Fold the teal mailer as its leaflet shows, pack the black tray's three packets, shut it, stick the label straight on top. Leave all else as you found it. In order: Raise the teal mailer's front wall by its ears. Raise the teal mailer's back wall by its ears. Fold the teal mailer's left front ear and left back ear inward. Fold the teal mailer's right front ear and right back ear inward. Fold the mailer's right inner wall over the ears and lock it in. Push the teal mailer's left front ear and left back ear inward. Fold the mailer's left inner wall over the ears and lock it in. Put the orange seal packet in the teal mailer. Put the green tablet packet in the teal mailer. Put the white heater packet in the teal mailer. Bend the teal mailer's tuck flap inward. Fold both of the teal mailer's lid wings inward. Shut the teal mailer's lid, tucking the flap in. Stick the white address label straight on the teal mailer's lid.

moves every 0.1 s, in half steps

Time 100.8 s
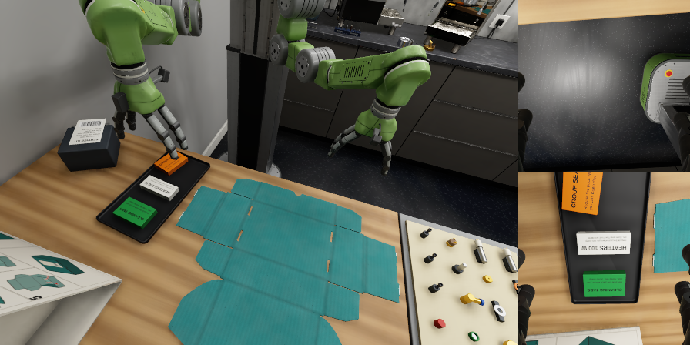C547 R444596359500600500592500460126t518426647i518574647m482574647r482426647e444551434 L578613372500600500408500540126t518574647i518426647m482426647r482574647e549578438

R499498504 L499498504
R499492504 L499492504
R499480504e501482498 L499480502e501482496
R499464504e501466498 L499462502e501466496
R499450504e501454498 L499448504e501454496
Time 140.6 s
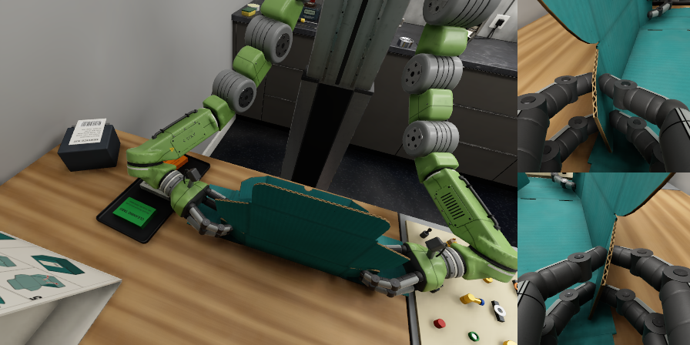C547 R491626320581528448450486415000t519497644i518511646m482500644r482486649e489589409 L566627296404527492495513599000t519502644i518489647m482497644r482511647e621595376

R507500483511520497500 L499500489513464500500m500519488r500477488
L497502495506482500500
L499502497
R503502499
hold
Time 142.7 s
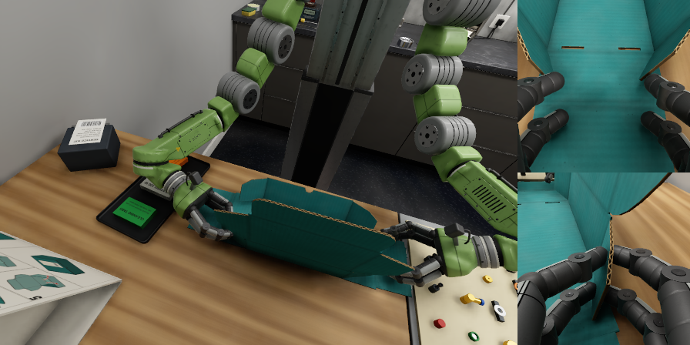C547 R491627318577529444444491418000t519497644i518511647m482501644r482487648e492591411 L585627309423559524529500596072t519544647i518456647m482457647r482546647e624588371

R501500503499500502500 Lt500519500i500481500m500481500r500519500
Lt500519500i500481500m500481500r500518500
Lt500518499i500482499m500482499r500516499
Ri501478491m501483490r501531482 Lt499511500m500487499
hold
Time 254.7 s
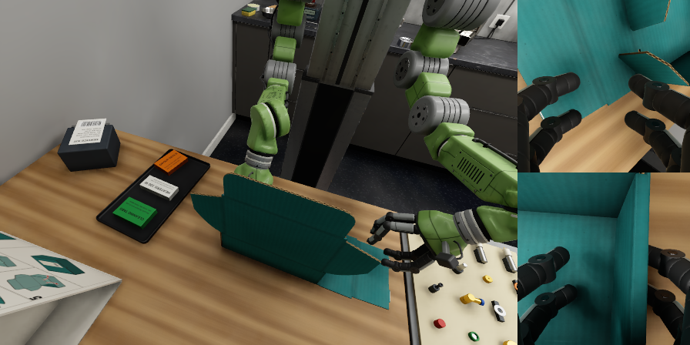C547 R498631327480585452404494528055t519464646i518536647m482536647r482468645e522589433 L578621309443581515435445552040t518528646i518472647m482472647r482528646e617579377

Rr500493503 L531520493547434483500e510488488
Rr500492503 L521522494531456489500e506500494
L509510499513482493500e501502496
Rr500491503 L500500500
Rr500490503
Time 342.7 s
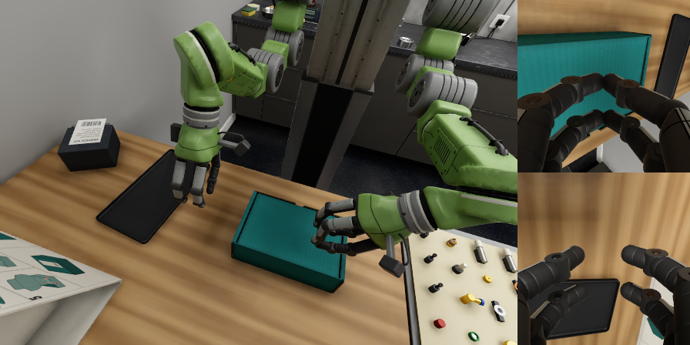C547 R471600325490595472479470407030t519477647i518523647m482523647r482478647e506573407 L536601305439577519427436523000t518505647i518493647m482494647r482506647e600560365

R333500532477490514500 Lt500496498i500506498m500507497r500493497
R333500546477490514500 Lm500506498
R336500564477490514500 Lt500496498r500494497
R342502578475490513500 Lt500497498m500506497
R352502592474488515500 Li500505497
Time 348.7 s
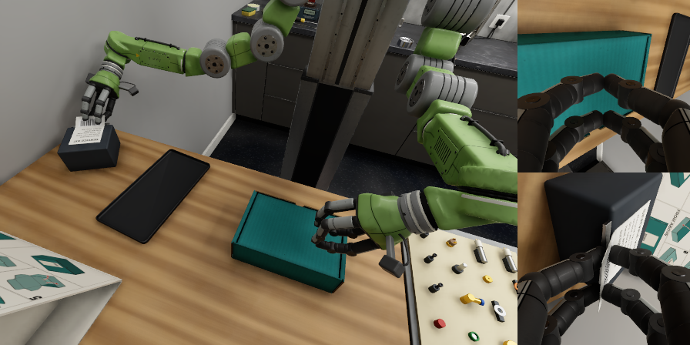C547 R385617402483551416522419446000t518497645i518511647m482504645r482492647e472585451 L536601305439577520427436523000t518506646i518493646m482493646r482506646e600560365

hold
R499494510i500479490r500519490
hold
Ri500477489
Rt500504498i500483491m500490495r500512494
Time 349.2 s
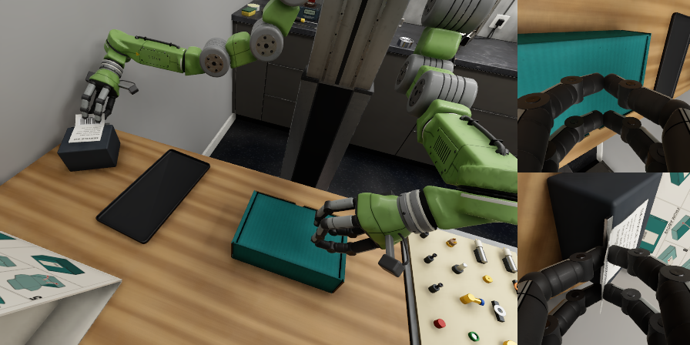C547 R384616403483551416522418446000t518497645i518509647m482505645r482494646e472585452 L536601305439577520427436523000t518506646i518493646m482493646r482506646e600560365

R503494503i500484492r500513494
R503488505t500505498i500482491m500488494r500515493
R503474509t500505498i500484492m500489495r500514493
R503460516t500504498i500487493m500490495r500512494
R503446518t500505498i500487494m500491496
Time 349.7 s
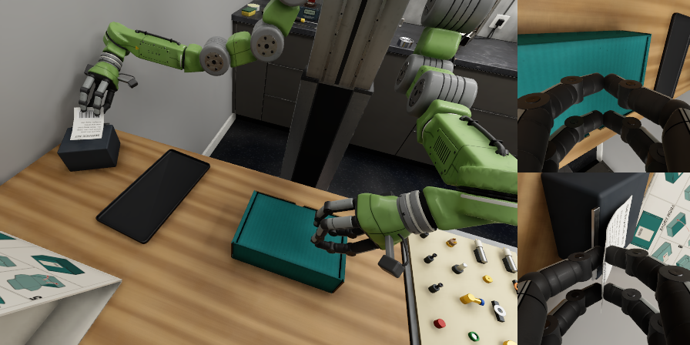C547 R384610405483551416522419446000t518496646i518508646m482505645r482493646e472584453 L536601305439577520427436523000t518506646i518493646m482493646r482506646e600560365

R503434518
R503426511
R503428505
R504452501
R504480501
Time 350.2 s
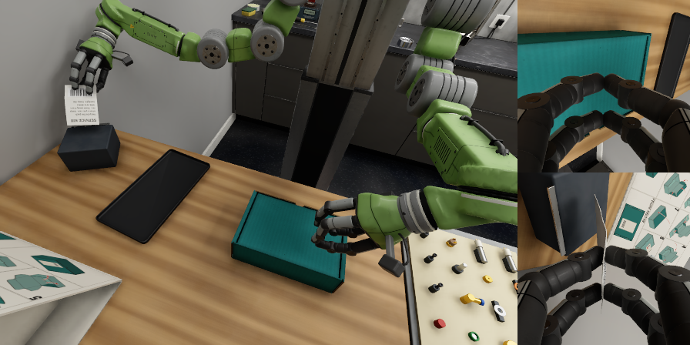C547 R385595407483551416522419446000t518495646i518507646m482505645r482493646e471579454 L536601305439577520427436523000t518506646i518493646m482493646r482506646e600560365

R502496501 Lt500497499
R502498501
R503498499
R505496470498502499500
R508494433498504499500
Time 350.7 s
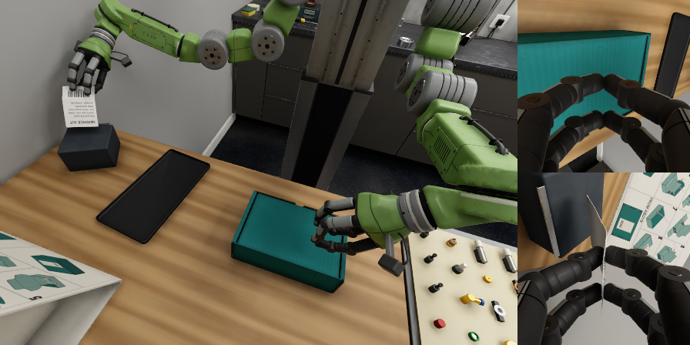C547 R384595403482550415521418447000t518495646i518507646m482505645r482493646e471579453 L536601305439577520427436523000t518506646i518493646m482493646r482506646e600560365

R512496407496504499500
R514494400496506499500
R521496398496506499500m500490495r500513493 Lm500504499
R526494395494506498500t500505498i500488494m500491496r500512494
R534492391494506498500i500487493m500490495r500513493 Lt500498499
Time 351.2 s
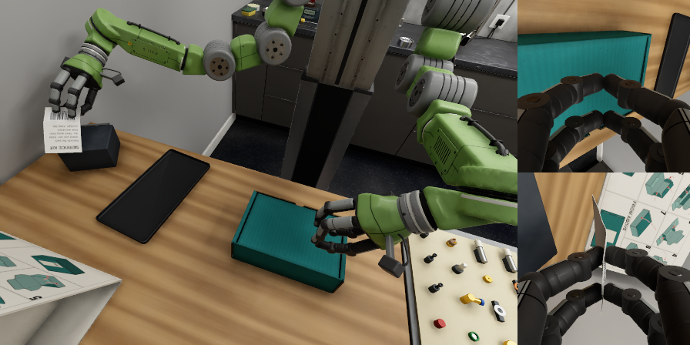C547 R389594375479548415517416449000t518495646i518507646m482505645r482494646e475582442 L536601305439577520427436523000t518506646i518493646m482493646r482506646e600560365

R542492385494508498500t500507497i500485492m500488494r500515492 Lr500496498
R553492378494508498500t500508496i500484491m500486493r500517491
R563492373492508498500t500509496i500483491
R577494373492508498500
R590498373492510498500
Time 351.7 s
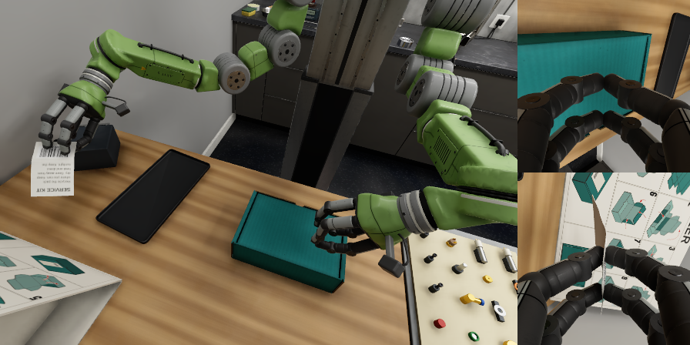C547 R404593341474544414511413452000t518496646i518507646m482505645r482494646e485587430 L536601305439577520427436523000t518506646i518493646m482493646r482506646e600560365

R604498375492510498500
R617498381491510495500
R630498392491512495500
R639498403490512497500t500507497i500485492m500487494r500516491
R651498419490510497500t500504498i500488494m500491496r500513493
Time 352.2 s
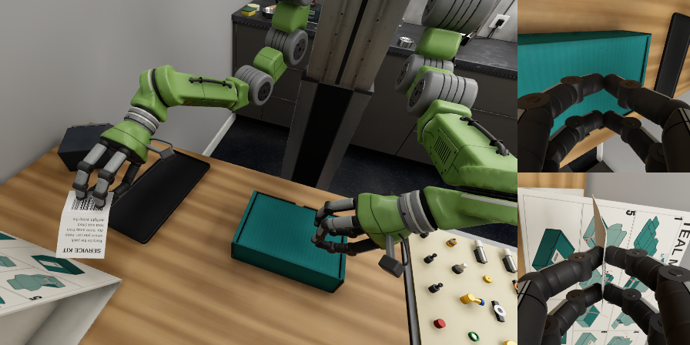C547 R433593314467539414504410457000t518496646i518507646m482505645r482494646e502591423 L536601305439577520427436523000t518506646i518493646m482493646r482506646e600560365

R657498434490510497500
R659498453490512497500
R658500470491512495500r500512494
R654498489491512495500 Lm500503498
R647498504490512497500
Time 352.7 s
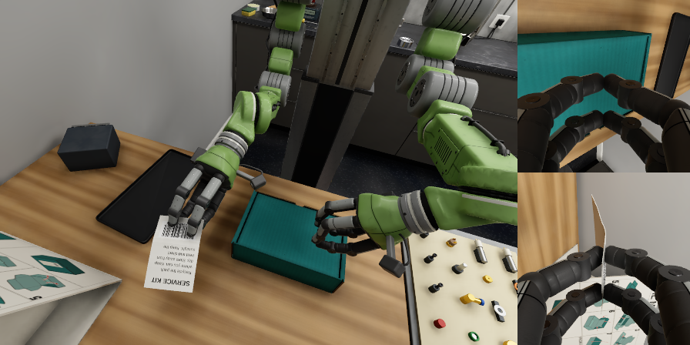C547 R478592302458533416495406465000t518495646i518507646m482505645r482494646e519595426 L536601305439577520427436523000t518506646i518493646m482493646r482506646e600560365

R637500517490510497500t500506498i500487494m500489495r500514493 Lr500497498
R627502529491510495500t500507497i500485492m500487494r500516491
R617502541493510496500t500509496i500483491m500486493r500518490
R604502549493510496500 Li500504498r500497499
R594504554493510496500
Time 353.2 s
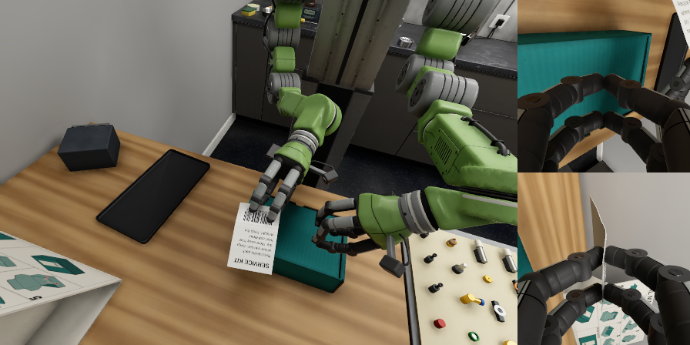C547 R510593311451529417489404473000t518495646i518507646m482505645r482494646e527598435 L536601305439577520427436523000t518506646i518493646m482493645r482507645e600560365

R584506560493508496500
R575506563494508498500
R566508564494508498500
R543520545499506497500
R515536519503504497500
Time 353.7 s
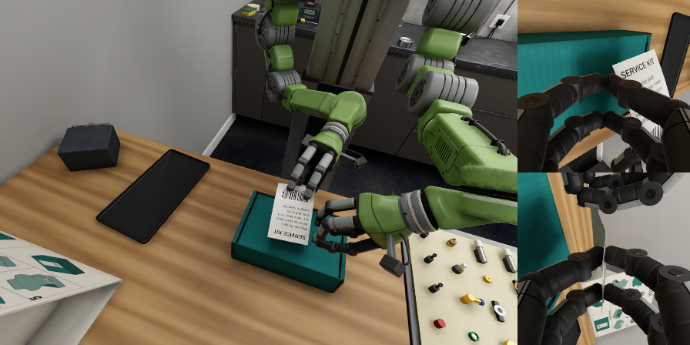C547 R527596325447526419486404478000t518495646i518507646m482505645r482494646e528600443 L536601305439577520427436523000t518506646i518493646m482493645r482507646e600560365

R499546504506502495500t500507497i500485492m500487494r500516491 Lr500496499
R497546501508500494500t500505498i500488494m500491496r500513493
R500542506510500495500
R501534511511500493500
R504526514511500493500
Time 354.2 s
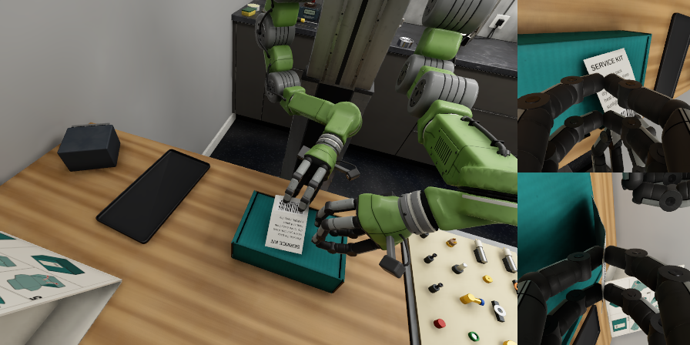C547 R527607326449535422480406471000t518495646i518507646m482505645r482494646e528601444 L536601305439577520427436523000t518506646i518493646m482493645r482506646e600560365

R504520514513500493500
R503514511510500495500 Li500503499
hold
hold
hold
hold
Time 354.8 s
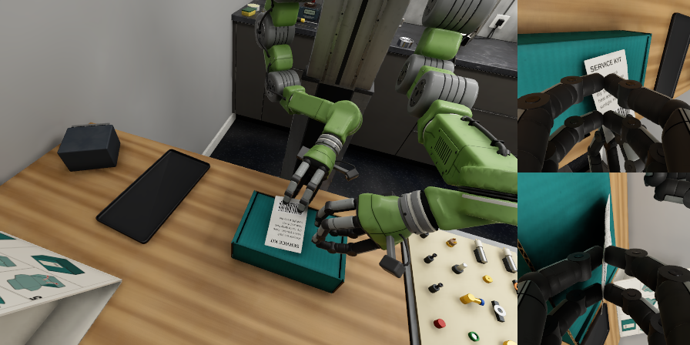C547 R527610328450541424478409466000t518495646i518507646m482505645r482494646e527601444 L536601305439577520427436523000t518506646i518493646m482493645r482506646e600560365

hold
R499498502
R497500501
hold
hold
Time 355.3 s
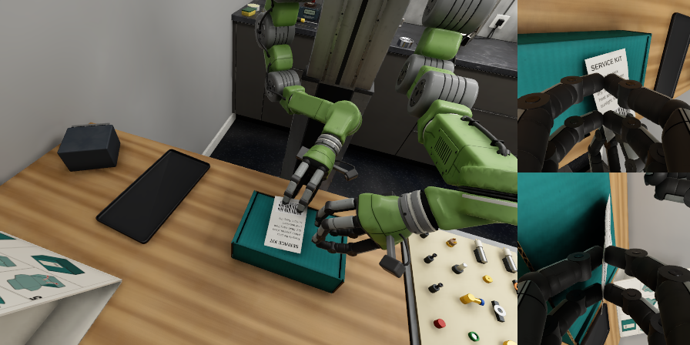C547 R527610327450541424478409466000t518495646i518507646m482505645r482494646e527601444 L536601305439577520427436523000t518506646i518493646m482493645r482506646e600560365

hold
R500498500500502500500 L482510509501500504500
R499498497 L464520514502500507500
R497498497500502500500 L455526517502500507500
R497500497500502500500 L455524515501500509500
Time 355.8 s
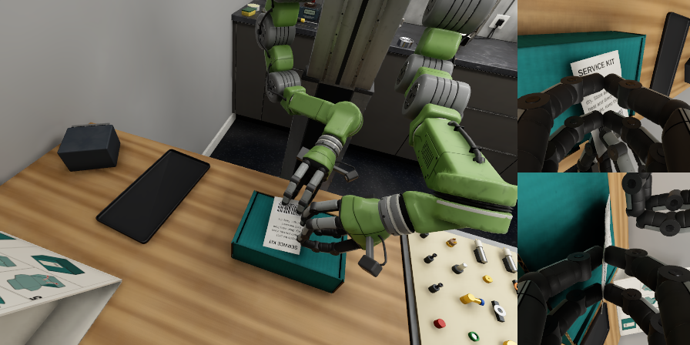C547 R526610327449541425477409466000t518495646i518507646m482505645r482494646e528600443 L529605307436574521430432522000t518506646i518493646m482493645r482506646e598562366

L455526517501502509500
L457526516501500509500
R501498503 L466532515
L477538512501500504500
L487532507
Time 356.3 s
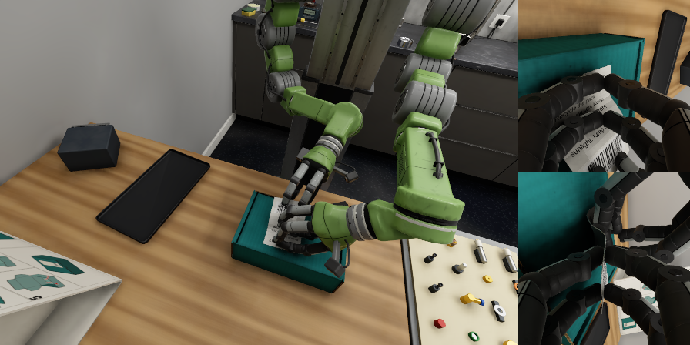C547 R526610326448541425477409466000t518495646i518507646m482505645r482494646e528600443 L520613310432570522434428522000t518506646i518493646m482493645r482506646e595567366

L497522503
R500500500i499487493m499489495r499514492 L502520507
R499502497t500508497i499485492m499487494r499516491 L502520513r500496498
Rt500509496i499484491m499485493r499518490 L503520516
R499502497i499484492m499485493 L503522518r500495498
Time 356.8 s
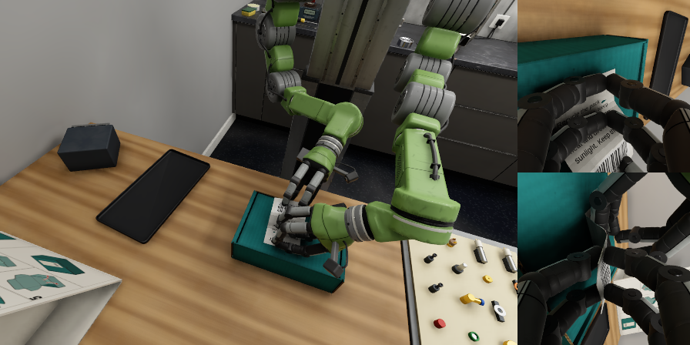C547 R527610326448541425478409466000t518495646i518506645m482506645r482494645e528600442 L520614310431569521434428523000t518508646i518495646m482497644r482509647e595568367

Rm499487494 L503520518t500497498m500499500
Ri499485492m499487494 Li500500499r500495497
Lr500495497
Lm500497501
Li500499500
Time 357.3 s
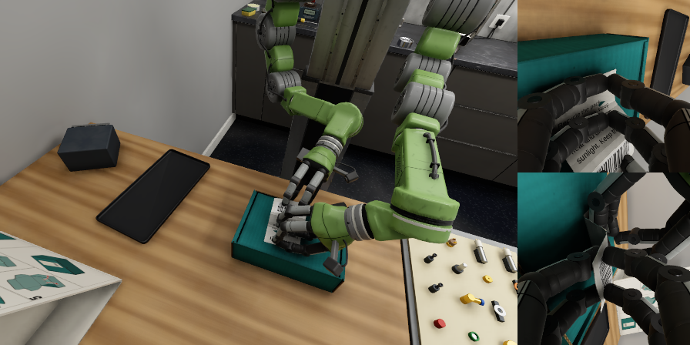C547 R526610326448541425478409466000t518495646i518506645m482506645r482494645e528601442 L520614311431570521434428523000t518508646i518496645m482498643r482510646e595568367

Rt500507497i499489495m499490496r499513493 Lt500497499
Rt500502499i500496499m500496499r500505498
Rt500499500i500501500m500501500r500499500 Lr500495498
Rt500499500r500499500 Lm500496501
Rt500498500i500502500m500502500r500499500 Lt500497498i500498500
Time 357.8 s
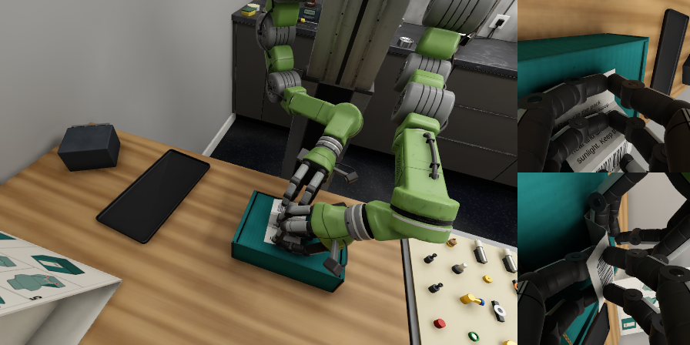C547 R526610326448541425478409466000t518493647i518507645m482506645r482492646e528601442 L520614311432570522434428523000t518508646i518496645m482498643r482510646e595568367

Rt500498500i500503500m500503500r500498500
Rt500493500i500507501m500507501r500494500 Lt500498498
Rt500486500i500513501m500513501r500486500 Lt500498499
Rt500478499i500517501m500518501r500479500
Rt500476499i500517501m500518501r500475500
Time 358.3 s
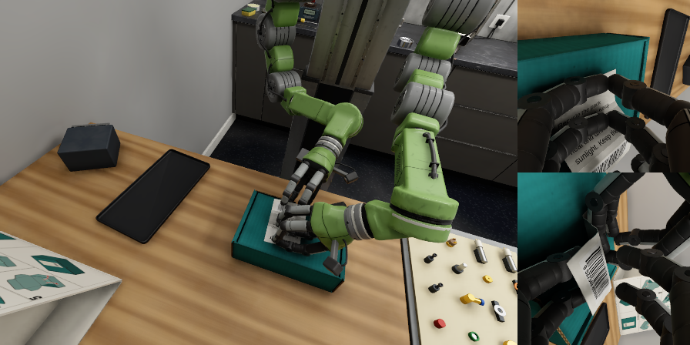C547 R526610326448541425477409466030t518476646i518522646m482521646r482480645e528600442 L520614311432570521434428523000t518509646i518497644m482498643r482510646e595568368

Rt500480498i500511500m500512500r500476499 Li500497501r500496498
Rt500486498m500506500r500478500 Lm500496502
Rt500491499i500502500m500502500r500480500
R502512501t500501501i500493499m500493499r500499501
R502510501498502499500t500513500i500481495m500481495r500515498
